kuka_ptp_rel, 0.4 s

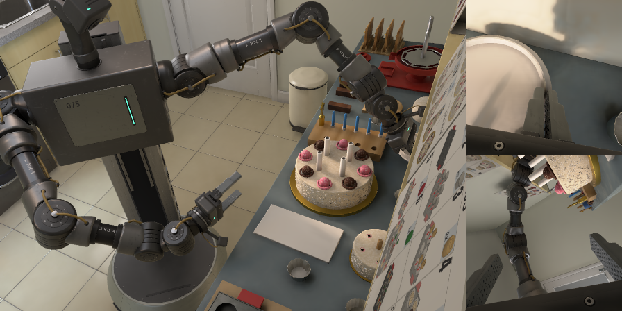R joints 68 -13 -111 65 25 40 -170, 365 322 961, -48 86 18, -36 -1 -93, 110. L joints -4 109 -45 81 -15 -4 -40, 370 879 900, 43 49 -76, 76 -65 0, 4. Torso joints 673. Base. Camera 1135 226 1758, -74 10 -66, 22 97 -10

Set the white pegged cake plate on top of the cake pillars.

R: PTP_REL {A1 -0.02, A2 -0.15, A3 0.05, A4 -0.26, A5 -0.07, A6 0.08, A7 0.09}
L: PTP_REL {A1 3.57, A2 10.99, A3 -0.95, A4 20.34, A5 -2.82, A6 -11.59, A7 9.94}
L: GRIP(0.3)
